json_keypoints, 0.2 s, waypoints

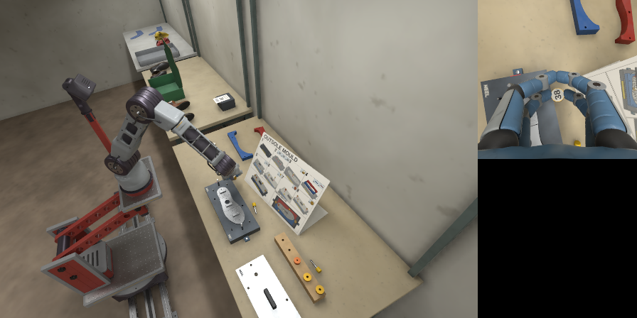R 765 -227 106, 25 50 -83, 96 -20 17, 0, tips 19 -6 142, 18 4 141, -18 16 146, -18 -16 146. Base. Camera 529 -1062 1035, 23 68 -69, 90 -42 -11
{"arm": {"points": [735.0, -287.2, 205.0, 755.7, -225.0, 104.0, 775.0, -229.0, 107.4], "thumb": [18.7, -6.2, 142.4], "index": [18.4, 3.9, 141.2], "middle": [-18.4, 16.4, 146.5], "ring": [-18.4, -16.4, 146.2]}, "base": [0.0, 0.0, 0.000]}

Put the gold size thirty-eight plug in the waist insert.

{"arm": {"points": [748.7, -297.2, 209.1, 748.3, -239.2, 103.6, 767.8, -236.5, 106.9], "thumb": [18.7, -3.7, 141.5], "index": [18.4, 1.0, 139.7], "middle": [-18.4, -2.6, 138.5], "ring": [-18.4, 2.6, 138.2]}, "base": [0.0, -0.2, 0.000]}
